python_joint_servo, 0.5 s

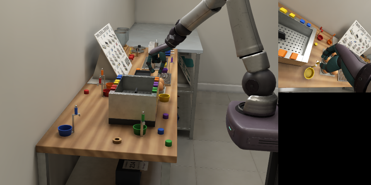R joints 37 25 -19 99 52 38 -74, 442 -358 145, 0 0 -100, 97 -26 0, 18, tips 15 30 125, 24 63 125, 7 64 126, -10 40 66, -21 39 60. Torso joints 583. Base. Camera 376 1267 593, 8 -94 -33, -99 -10 3
arm.servo_j([0.643, 0.428, -0.336, 1.724, 0.904, 0.667, -1.285])
arm.gripper.move(0.018)
arm.move_thumb(0.015, 0.030, 0.125)
arm.move_index(0.024, 0.063, 0.125)
arm.move_middle(0.007, 0.064, 0.126)
arm.move_ring(-0.010, 0.040, 0.066)
arm.move_little(-0.021, 0.039, 0.060)
torso.move(0.583)
base.move(0.000, 0.000, 0.000)

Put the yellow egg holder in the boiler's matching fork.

arm.servo_j([0.657, 0.444, -0.325, 1.731, 0.929, 0.649, -1.318])
arm.gripper.move(0.019)
arm.move_thumb(0.015, 0.029, 0.125)
arm.move_index(0.024, 0.064, 0.126)
arm.move_middle(0.007, 0.063, 0.126)
arm.move_little(-0.021, 0.039, 0.059)
